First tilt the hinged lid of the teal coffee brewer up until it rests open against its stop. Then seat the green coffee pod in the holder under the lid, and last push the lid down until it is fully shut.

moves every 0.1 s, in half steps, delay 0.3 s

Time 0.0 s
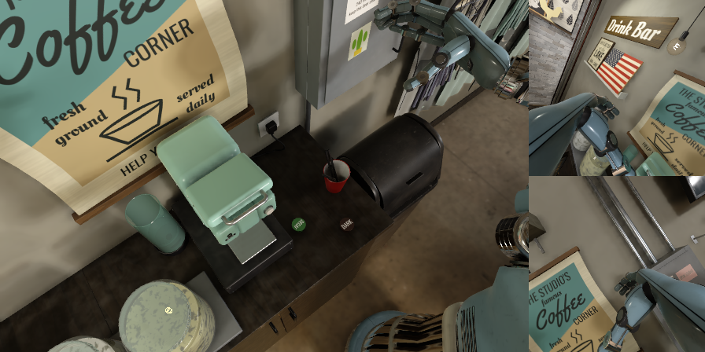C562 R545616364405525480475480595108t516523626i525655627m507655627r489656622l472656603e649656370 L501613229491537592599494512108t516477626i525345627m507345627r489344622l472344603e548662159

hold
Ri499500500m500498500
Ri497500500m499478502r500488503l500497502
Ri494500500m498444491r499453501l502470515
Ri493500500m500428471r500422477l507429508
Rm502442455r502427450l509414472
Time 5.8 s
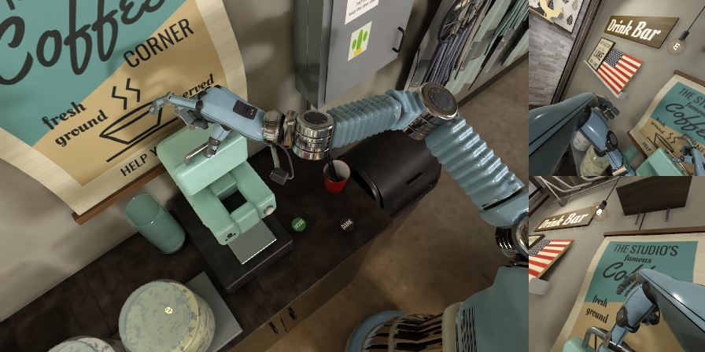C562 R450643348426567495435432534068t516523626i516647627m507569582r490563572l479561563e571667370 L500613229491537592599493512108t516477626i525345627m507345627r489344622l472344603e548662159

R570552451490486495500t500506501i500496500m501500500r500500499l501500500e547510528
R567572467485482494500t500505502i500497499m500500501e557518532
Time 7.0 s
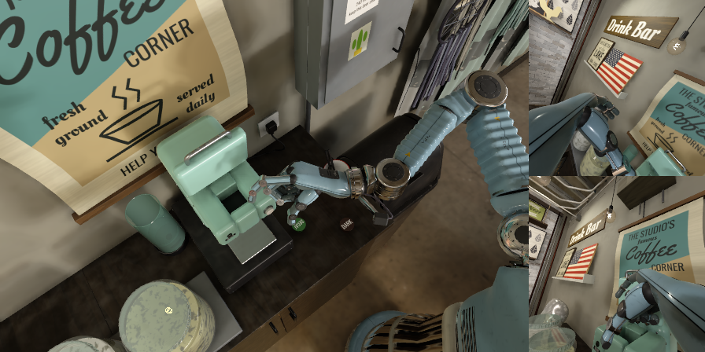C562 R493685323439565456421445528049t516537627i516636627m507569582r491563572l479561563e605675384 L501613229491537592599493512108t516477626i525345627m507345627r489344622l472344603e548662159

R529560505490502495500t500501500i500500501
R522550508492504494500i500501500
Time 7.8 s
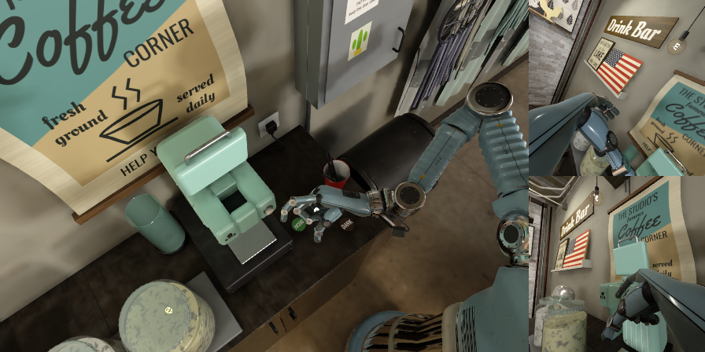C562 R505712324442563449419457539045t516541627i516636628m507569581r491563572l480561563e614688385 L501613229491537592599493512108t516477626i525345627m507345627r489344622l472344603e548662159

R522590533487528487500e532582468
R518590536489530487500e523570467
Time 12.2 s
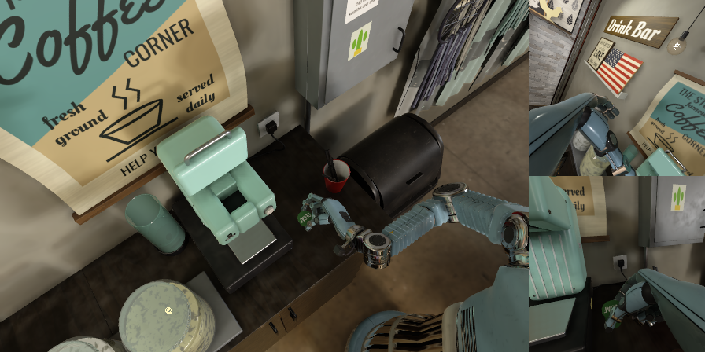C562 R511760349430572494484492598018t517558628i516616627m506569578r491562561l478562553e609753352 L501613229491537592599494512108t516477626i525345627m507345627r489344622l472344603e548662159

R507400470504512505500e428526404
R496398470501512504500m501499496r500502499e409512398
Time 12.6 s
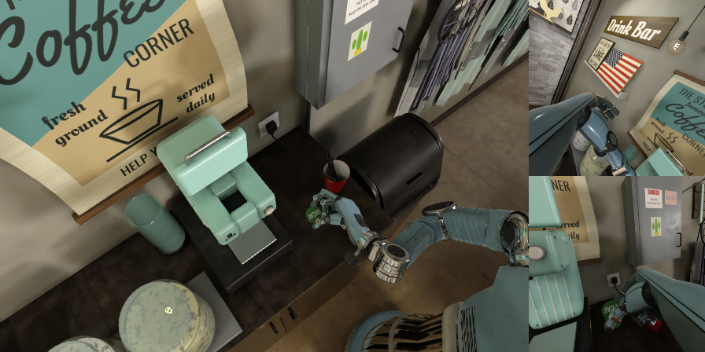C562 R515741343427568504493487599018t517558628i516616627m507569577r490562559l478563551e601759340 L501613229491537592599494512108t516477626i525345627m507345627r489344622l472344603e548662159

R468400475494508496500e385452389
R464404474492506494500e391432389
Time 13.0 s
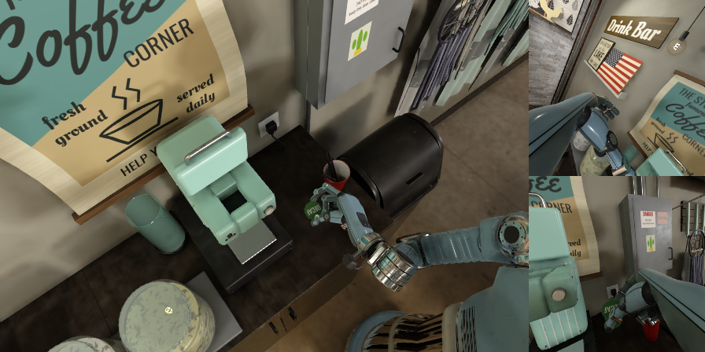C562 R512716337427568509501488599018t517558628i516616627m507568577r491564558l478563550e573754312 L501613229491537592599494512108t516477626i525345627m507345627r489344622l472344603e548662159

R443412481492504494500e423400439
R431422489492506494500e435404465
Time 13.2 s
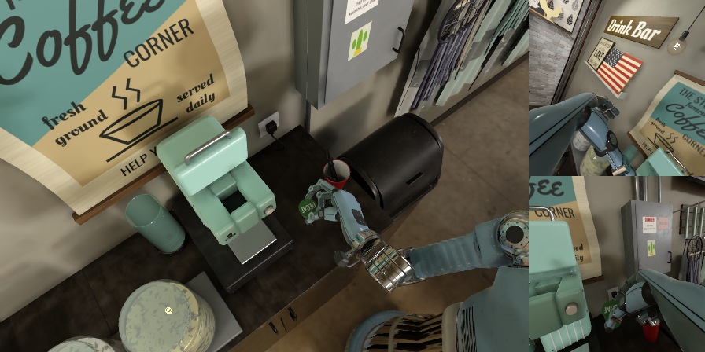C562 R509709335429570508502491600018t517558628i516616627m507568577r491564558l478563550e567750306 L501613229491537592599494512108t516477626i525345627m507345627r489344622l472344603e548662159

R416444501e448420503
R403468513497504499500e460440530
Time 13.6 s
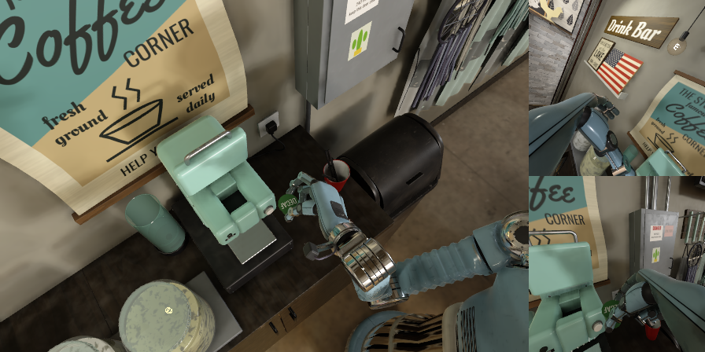C562 R494689330434575504506499600018t517558628i516616627m507568577r491564558l478563550e546724294 L501613229491537592599494512108t516477626i525345627m507345627r489344622l472344603e548662159

R422512526501502502500e486474528
R445508518
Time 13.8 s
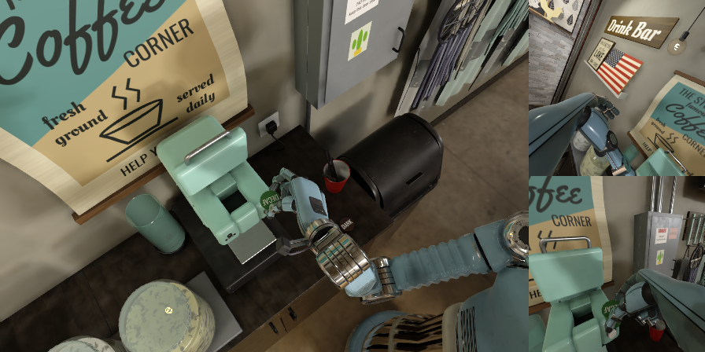C562 R484686332435576505508500600018t517558628i516616627m507568577r491564558l478563550e543719298 L501613229491537593599494512108t516477626i525345627m507345627r489344622l472344603e548662159

R472504510501500504500
R491502505
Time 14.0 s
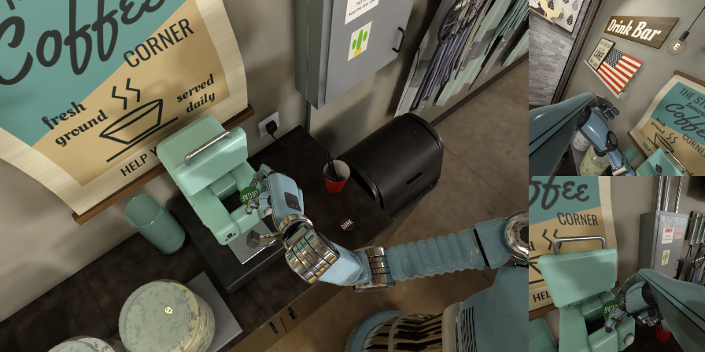C562 R476687334436576506509500600018t517558628i516616627m507568577r491564558l478563550e542717301 L500613229491537592599494512108t516477626i525345627m507345627r489344622l472344603e548662159

hold
R501500502
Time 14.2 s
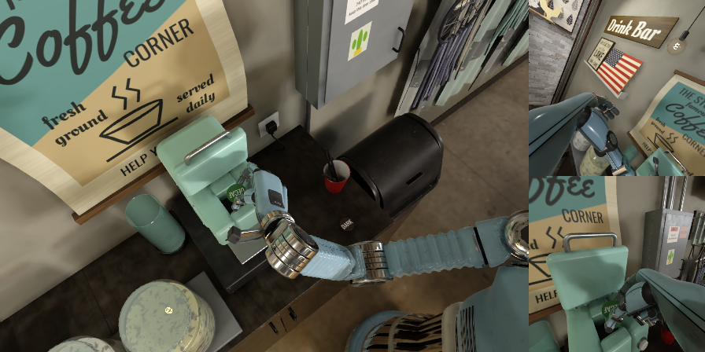C562 R468689336436576506510500600018t517558628i516616627m507568577r491564558l478563550e540714302 L500613229491537592599494512108t516477626i525345627m507345627r489344622l472344603e548662159

R499502503
R493512511
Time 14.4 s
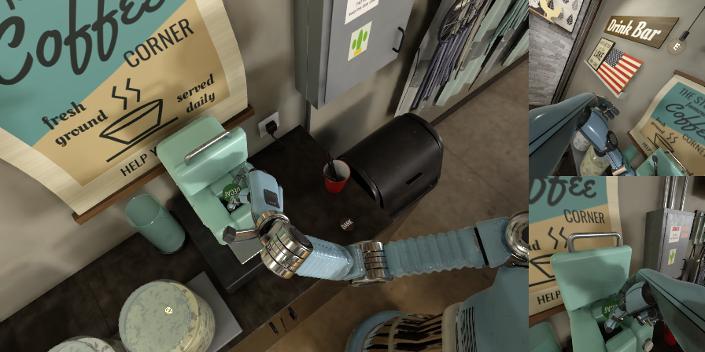C562 R468689337435576507510500600018t517558628i516616627m507568577r491564558l478563550e540714302 L501613229491537592599494512108t516477626i525345627m507345627r489344622l472344603e548662159

R487522519
R487530519498500501500
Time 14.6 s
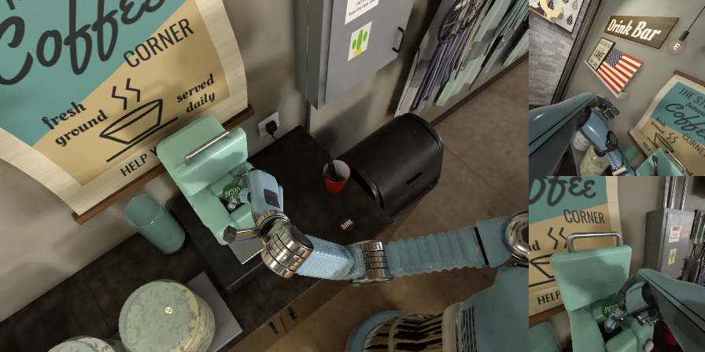C562 R468689337435575507510500600018t517558628i516616627m507568577r491564558l478563550e540714302 L501613229491537592599494512108t516477626i525345627m507345627r489344622l472344603e548662159

R494534513
R497532505
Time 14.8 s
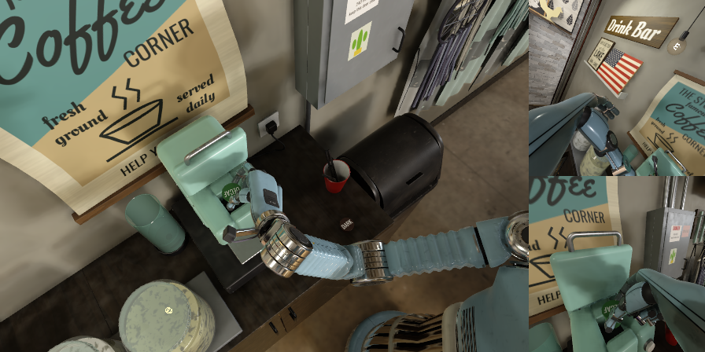C562 R467690338435575507510500600018t517558628i516616627m507568577r491564558l478563550e541715303 L501613229491537592599494512108t516477626i525345627m507345627r489344622l472344603e548662159

R500528500
R500516500
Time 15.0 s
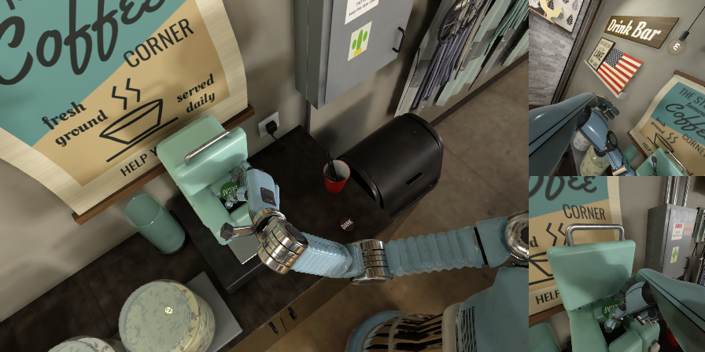C562 R466693340435575506510500600018t517558628i516616627m507568577r491564558l478563550e541716303 L501613229491537592599494512108t516477626i525345627m507345627r489344622l472344603e548662159

hold
hold
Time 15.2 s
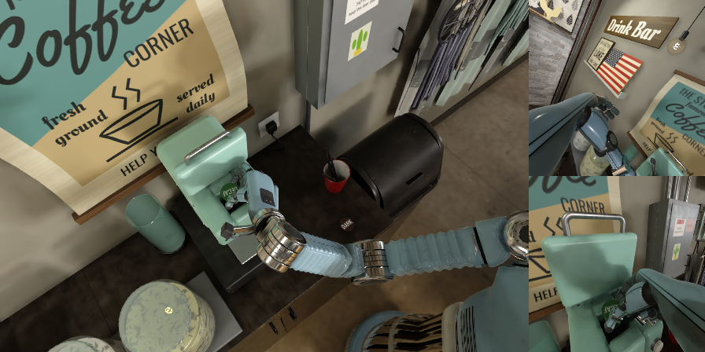C562 R465698340435575506510501600018t517558628i516616627m507568577r491564558l478563550e543720303 L501613229491537592599493512108t516477626i525345627m507345627r489344622l472344603e548662159

hold
R502500499
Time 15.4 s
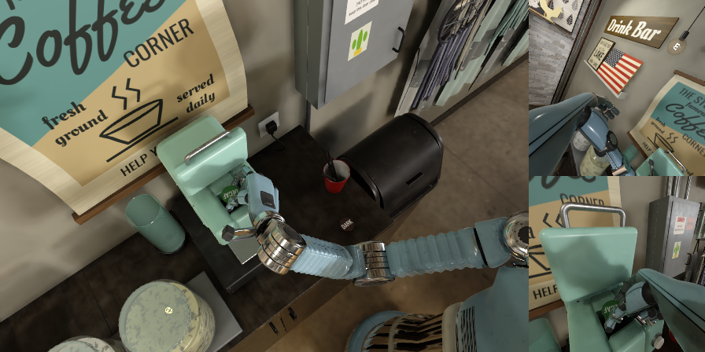C562 R465699340434575506510500600018t517558628i516616627m507568577r491564558l478563550e543720303 L501613229491537592599493512108t516477626i525345627m507345627r489344622l472344603e548662159

hold
R502500499
hold
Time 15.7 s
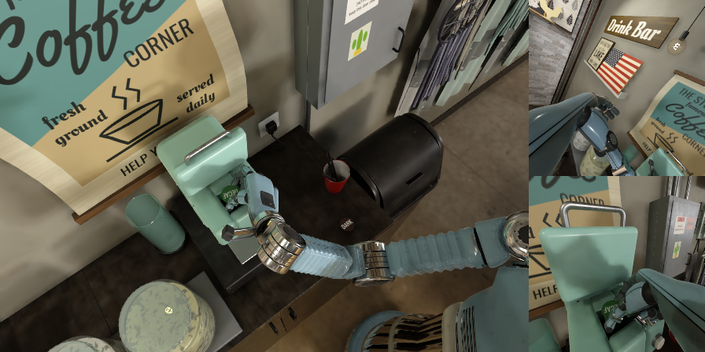C562 R465699340434575506510500600018t517558628i516616627m507568577r491564558l478563550e543720303 L501613229491537592599494512108t516477626i525345627m507345627r489344622l472344603e548662159

hold
R504498499t499503500i500495500m500499498
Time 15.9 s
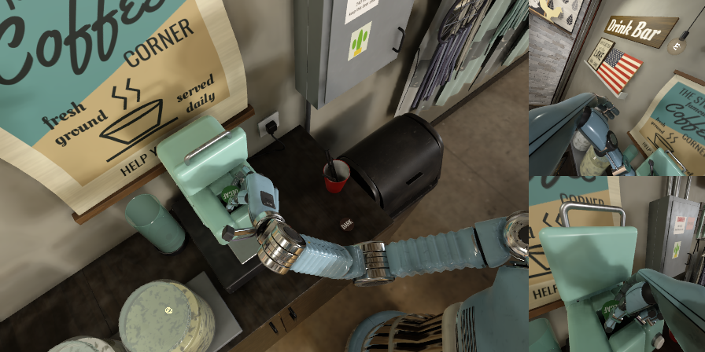C562 R465699340434575506510500600018t517558628i516616627m507568577r491564558l478563550e543720303 L501613229491537592599494512108t516477626i525345627m507345627r489344622l472344603e548662159

R505494496t500499500i500500501m500499500l500500501
R509478489t500498500i500502500m500500499l500500501
R514458478504498499500t500496500i500504499m500500499l501500500
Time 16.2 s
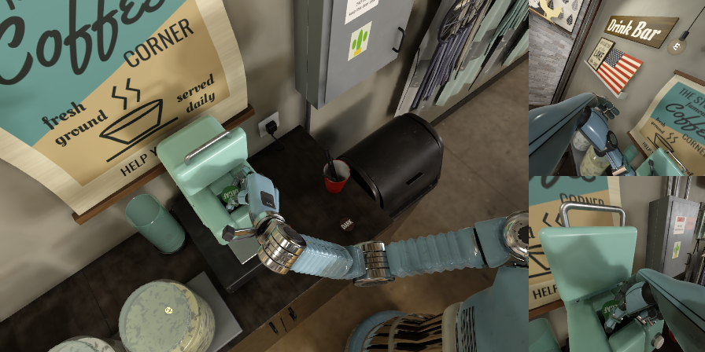C562 R465699340434575506510500600018t517558628i516616627m507568577r491564558l478563550e543720303 L501613229491537592599494512108t516477626i525345627m507345627r489344622l472344603e548662159

R521438463509492495500t499490500i500513499m501500500r500500502l501500502
R526422451516486492500t499478499i501525500m501500502r500499506l502497505
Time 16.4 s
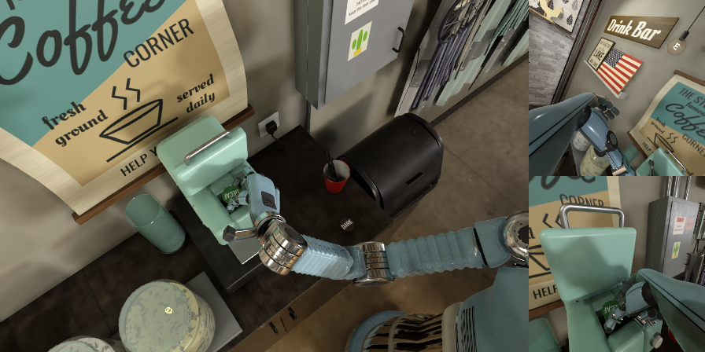C562 R466698340434575506510500600020t518557628i516617628m506568577r491564558l478563551e543720303 L501613229491537592599493512108t516477626i525345627m507345627r489344622l472344603e548662159

R524414446522482490500t499478500i501526500m501501503r500499505l501499504
R523412448526480489500t499478499i500523500r500499508l501499507
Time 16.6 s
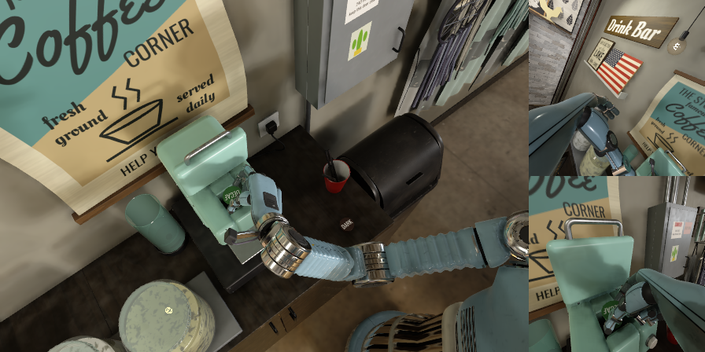C562 R468691336435576507507497600026t518553628i516623627m506568578r491564559l478563552e542717301 L500613229491537592599493512108t516477626i525345627m507345627r489344622l472344603e548662159

R517412456527478487500t499486499m500501502e486458503
R509414470527478487500t499490498r500500506l501499505
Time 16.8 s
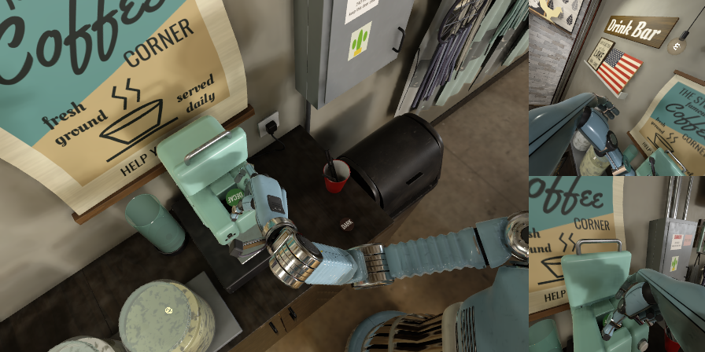C562 R471681329437578509500489599051t517537628i517642628m507568579r491563563l479561555e540713300 L501613229491537592599494512108t516477626i525345627m507345627r489344622l472344603e548662159

R491414497523478488500l501500502
R474418523521480489500r499501502l501500502
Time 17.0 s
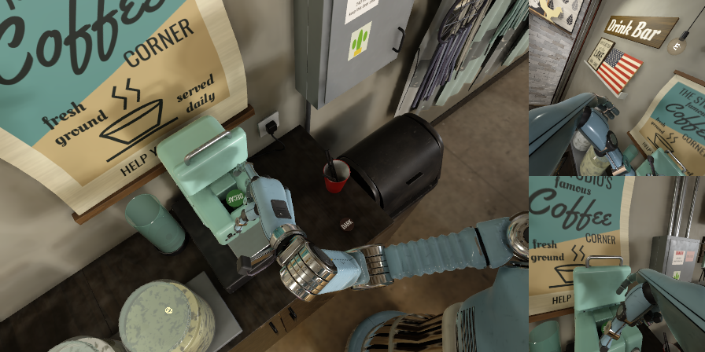C562 R473672324440579512491478597068t517527627i516654627m507569581r491562568l479561560e539709300 L501613229491537592599494512108t516477626i525345627m507345627r489344622l472344603e548662159

R458438550516486492500t500500499
R448466564509490497500r500500501
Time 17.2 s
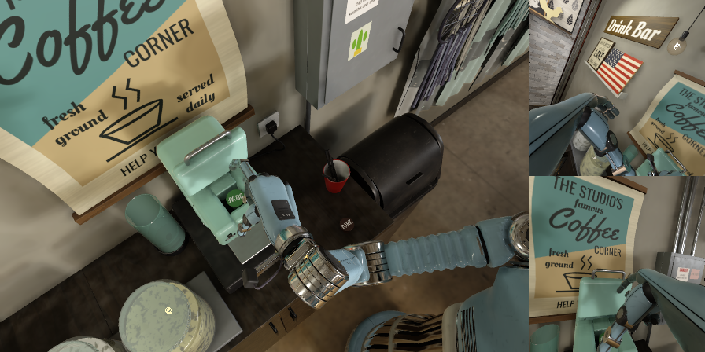C562 R473662323443581515482470594073t516523627i516655627m507569581r491563570l479560562e537703301 L501613229491537593599494512108t516477626i525345627m507345627r489344622l472344603e548662159

R453502554504494501500t500499500
R465524533
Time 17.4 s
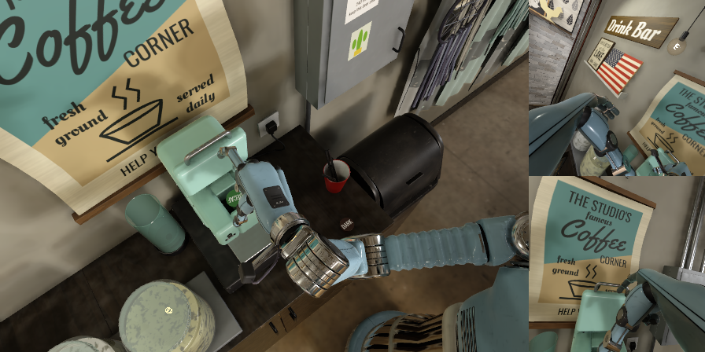C562 R468655328446582518476465590071t516524627i516655627m507569581r490563571l480561562e536697304 L501613229491537593599494512108t516477626i525345627m507345627r489344622l472344603e548662159

R482524515
R495508504501500502500
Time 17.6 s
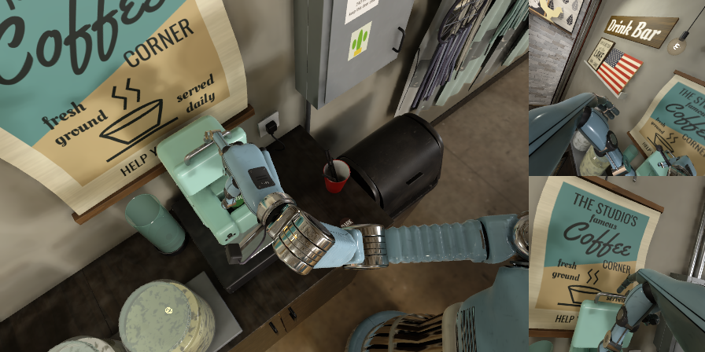C562 R464654333446582518474463589070t516526627i516655627m507569581r491563571l480561563e536695306 L501613229491537592599494512108t516477626i525345627m507345627r489344622l472344603e548662159

hold
hold
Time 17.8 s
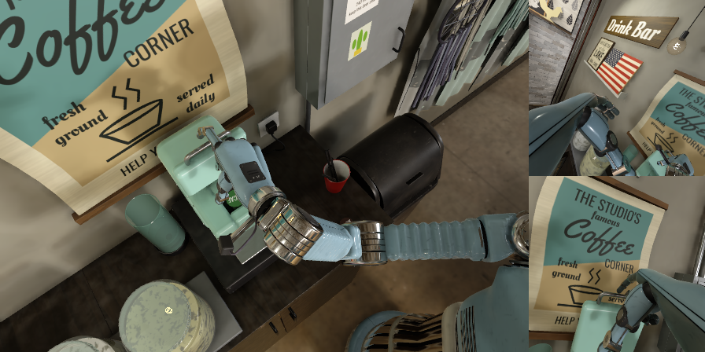C562 R460657336446582518473463589072t516523627i516655627m507569581r491563571l480561563e536697308 L500613229491537592599493512108t516477626i525345627m507345627r489344622l472344603e548662159

hold
hold
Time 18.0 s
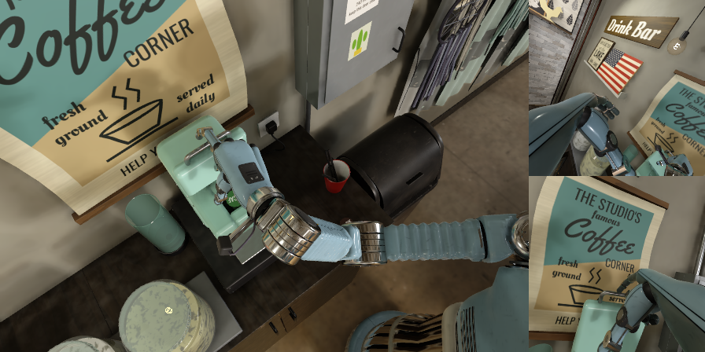C562 R460657336445582518473463589072t516523627i516655627m507569581r491563571l480561563e536697308 L501613229491537592599493512108t516477626i525345627m507345627r489344622l472344603e548662159

hold
R501500502
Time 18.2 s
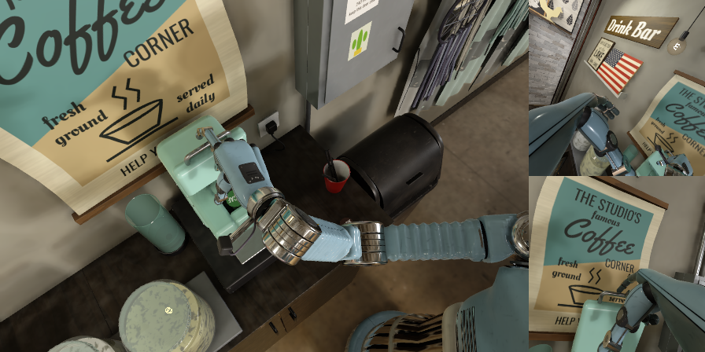C562 R460657336445582518474463589072t516523627i516655627m507569581r491563571l480561563e536697308 L501613229491537592599494512108t516477626i525345627m507345627r489344622l472344603e548662159

hold
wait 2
R515512480508500497500
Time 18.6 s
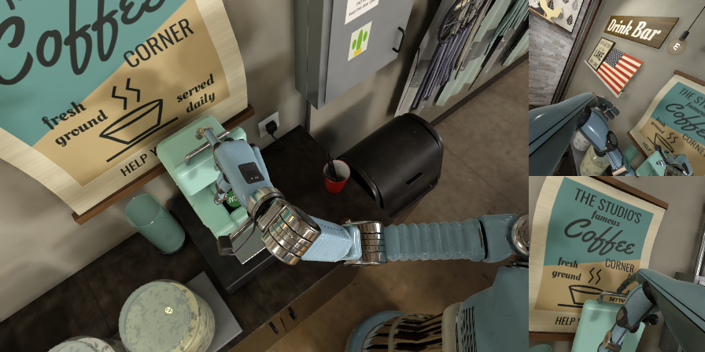C562 R460657336445582518474463589072t516523627i516655627m507569581r491563571l480561563e536697308 L501613229491537592599494512108t516477626i525345627m507345627r489344622l472344603e548662159

R528526459515502495500
R540544444523504492500
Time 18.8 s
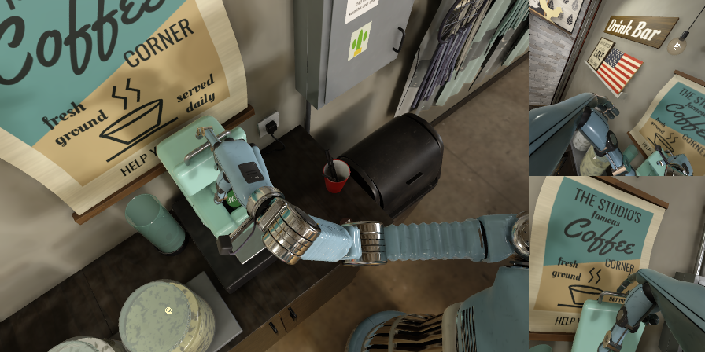C562 R460657336445582518474463589072t516523627i516655627m507569581r491563571l480561563e536698308 L501613229491537592599494512108t516477626i525345627m507345627r489344622l472344603e548662159

R547556438530504490500
R547572438534506489500e525576500
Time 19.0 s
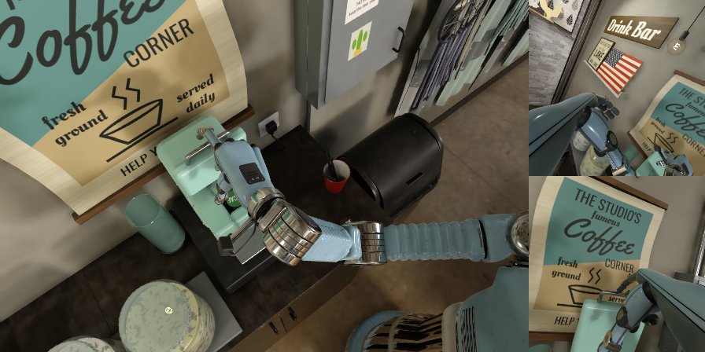C562 R462659334446582521473459587072t516523627i516655627m507569581r491563571l480561563e537702307 L500613229491537592599494512108t516477626i525345627m507345627r489344622l472344603e548662159

R543580446534508489500
R536590456534510489500
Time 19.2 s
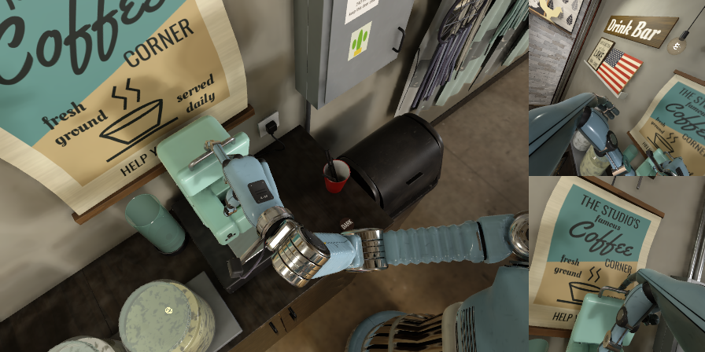C562 R466662330448581527473454585072t516523627i516655627m507569581r491563571l480561563e538705306 L501613229491537592599493512108t516477626i525345627m507345627r489344622l472344603e548662159

R530598463535510490500
R522604471534510493500
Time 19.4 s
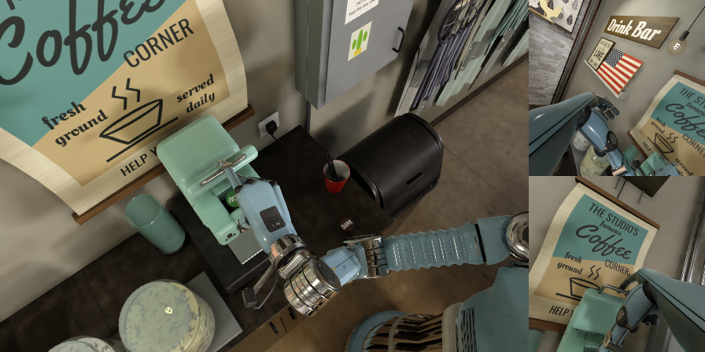C562 R472672322452577542473442577072t516523627i516655627m507569581r491563571l480561563e542718307 L501613229491537592599493512108t516477626i525345627m507345627r489344622l472344603e548662159

R517604482532512494500
R510594492528512495500e534546518
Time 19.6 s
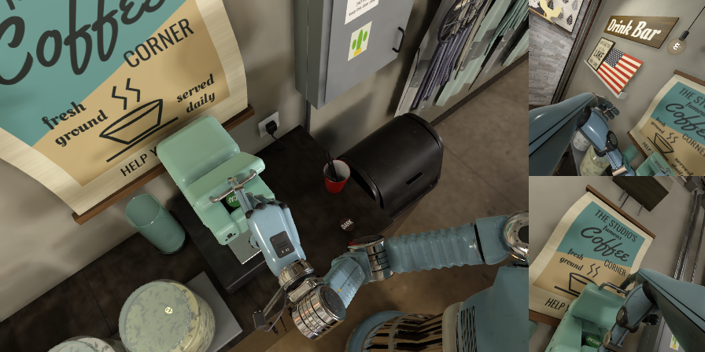C562 R476681318457573554474433570072t516523627i516655627m507569581r491563571l480561563e547727307 L501613229491537592599493512108t516477626i525345627m507345627r489344622l472344603e548662159

R502578499522508497500
R499564504516506499500
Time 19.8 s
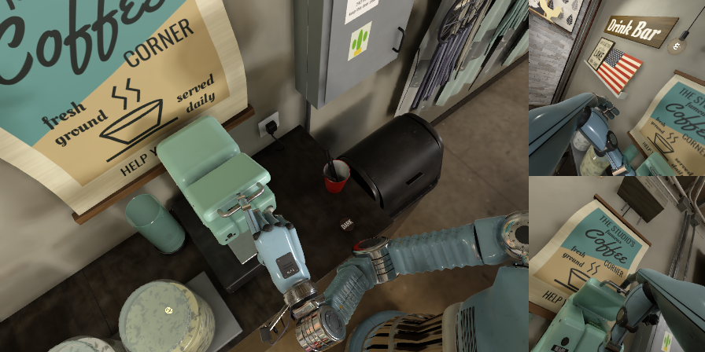C562 R478692315460566564475425561072t516523627i516655627m507569581r491563571l480561563e551734309 L501613229491537592599493512108t516477626i525345627m507345627r489344622l472344603e548662159

R499552504512506498500
R501530502
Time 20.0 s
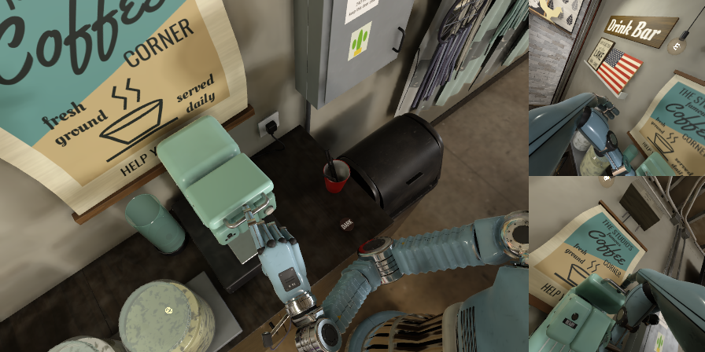C562 R479702315464559572477419554072t516523627i516655627m507569581r491563571l480561563e554738311 L501613229491537592599493512108t516477626i525345627m507345627r489344622l472344603e548662159

hold
hold
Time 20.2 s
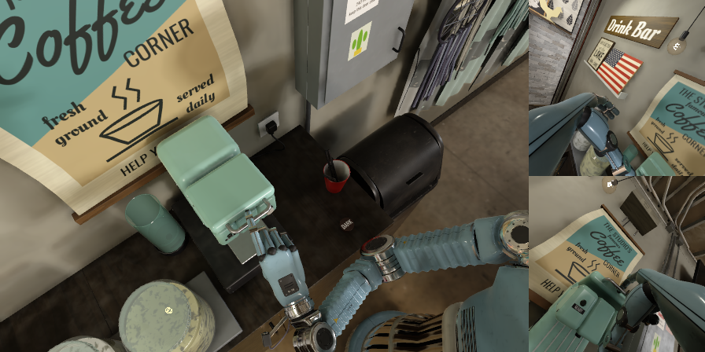C562 R479708316466555576478416550072t516523627i516655627m507569581r491563571l480561563e556740311 L501613229491537592599493512108t516477626i525345627m507345627r489344622l472344603e548662159

R500500500500500500500
hold
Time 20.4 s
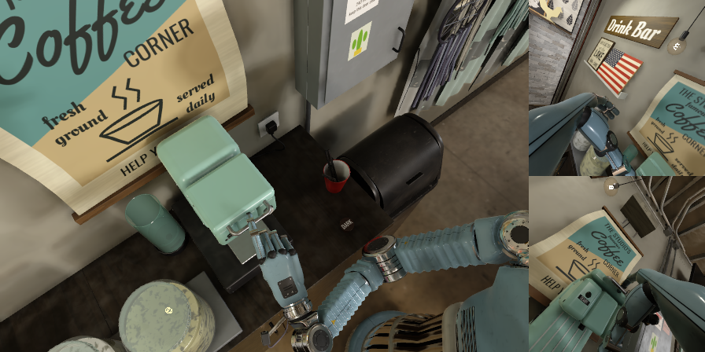C562 R479710316467553578478415548073t516523627i516656627m507569581r491563571l480561563e556740311 L501613229491537592599493512108t516477626i525345627m507345627r489344622l472344603e548662159

Ri500498501
R502496499
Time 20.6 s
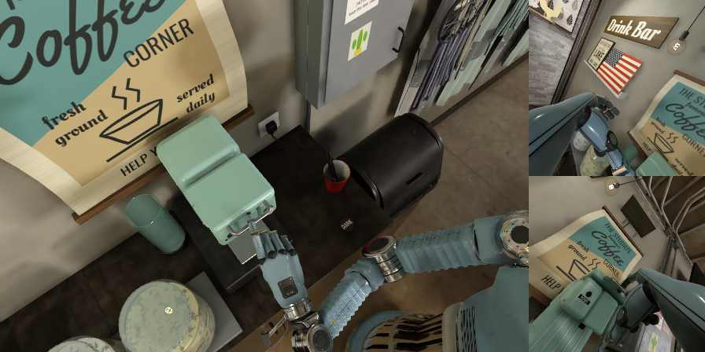C562 R479710316467554578477416549073t516523627i516657627m507569581r491563571l480561563e556740311 L501613229491537592599494512108t516477626i525345627m507345627r489344622l472344603e548662159

R504478492496498499500
R508456480492496501500i500498501
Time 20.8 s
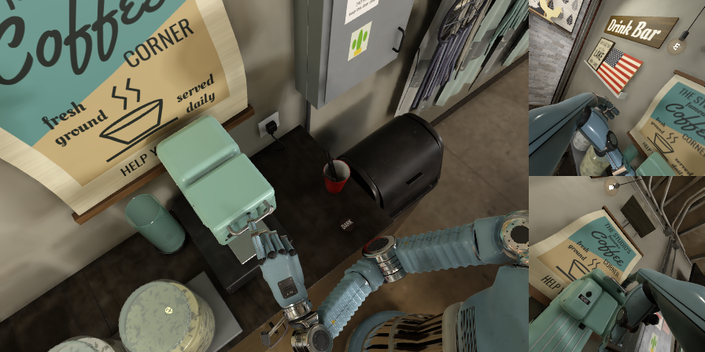C562 R479710316467553578478415548073t516523627i516656627m507569581r491563571l480561563e556740311 L501613229491537592599494512108t516477626i525345627m507345627r489344622l472344603e548662159

R514438461492496501500
R518428447492498501500i500501500
